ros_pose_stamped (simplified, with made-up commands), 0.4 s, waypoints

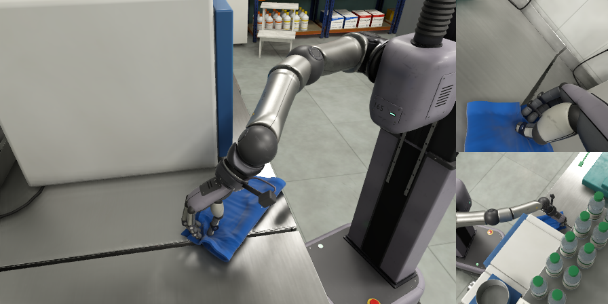R 682 84 919, 8 6 -99, 96 -28 6, 10, tips 13 28 105, 18 51 105, 4 50 105, -10 48 102. Camera 846 498 1437, -37 -71 -60, -88 47 0
pose: {position: {x: 0.6824, y: 0.0840, z: 0.9188}, orientation: {x: -0.797, y: -0.602, z: -0.050, w: 0.002}}
gripper: {position: 0.0104}
thumb: {thumb_x: 0.0129, thumb_y: 0.0276, thumb_z: 0.1047}
index: {index_x: 0.0176, index_y: 0.0508, index_z: 0.1052}
middle: {middle_x: 0.0038, middle_y: 0.0503, middle_z: 0.1050}
ring: {ring_x: -0.0103, ring_y: 0.0476, ring_z: 0.1024}

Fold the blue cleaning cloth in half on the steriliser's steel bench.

pose: {position: {x: 0.6824, y: 0.0835, z: 0.9180}, orientation: {x: -0.797, y: -0.602, z: -0.051, w: 0.002}}
gripper: {position: 0.0000}
thumb: {thumb_x: 0.0130, thumb_y: 0.0357, thumb_z: 0.1049}
index: {index_x: 0.0176, index_y: 0.0436, index_z: 0.1054}
middle: {middle_x: 0.0038, middle_y: 0.0442, middle_z: 0.1055}
ring: {ring_x: -0.0104, ring_y: 0.0382, ring_z: 0.1017}
